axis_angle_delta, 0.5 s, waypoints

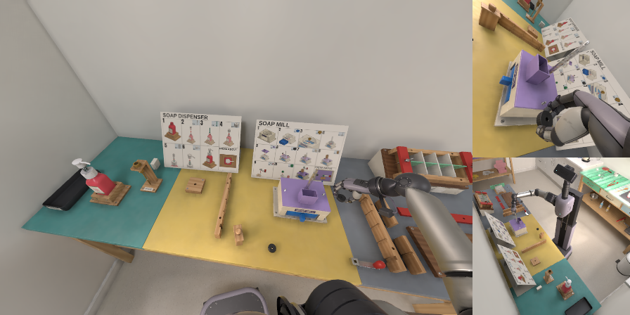R 351 -475 144, 0 0 -100, 88 48 0, 21, tips 13 22 104, 20 56 105, 5 56 105, -8 36 47. Base. Head -12 46. Camera 128 -19 681, 68 -14 -72, -20 -98 0

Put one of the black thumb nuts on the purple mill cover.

position: 4.4 3.3 -0.6; rotation: 0.17 0.02 0.99 1.5; gripper: 0.6; thumb: 0.1 1.4 -0.4; index: -0.1 -0.7 -0.2; middle: 0.0 -0.7 -0.3; ring: 0.0 0.0 0.0
base: 0.0 0.0 0.0
